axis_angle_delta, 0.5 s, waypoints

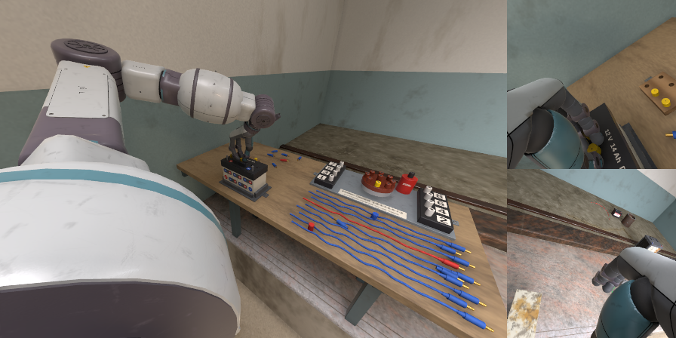R 805 -215 359, 0 0 -100, 100 -1 0, 119, tips 21 -14 152, 30 130 154, 6 130 155. L 376 744 146, -2 3 -100, 52 -86 -4, 7, tips 21 -42 153, 34 -70 155, 9 -69 154. Base. Head 70 31. Camera 192 84 497, 29 80 -52, 94 -34 0

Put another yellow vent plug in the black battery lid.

right position: 0.0 0.0 0.0
left position: 0.0 0.0 -0.1; rotation: -0.70 -0.25 -0.67 0.1; gripper: 1.4; thumb: 0.0 0.4 0.0; index: 0.0 -0.4 0.0; middle: 0.0 -0.4 0.0
base: 0.0 0.0 0.0
